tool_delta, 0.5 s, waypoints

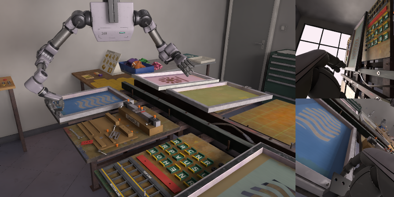R -573 602 1344, 7 100 -2, 89 -6 45, 23, tips 15 20 124, 23 71 126, 5 45 63, -12 43 56, -28 40 51. L 252 386 1407, 62 74 -28, 13 26 96, 96, tips 15 12 123, 26 -105 124, 5 -106 125, -16 -106 122, -40 -102 103. Base. Camera 668, 0 36 93, 100 0 0

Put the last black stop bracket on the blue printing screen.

R501499513497501500485t501510499i499491498m500500500r500500500l500500501 B500500500
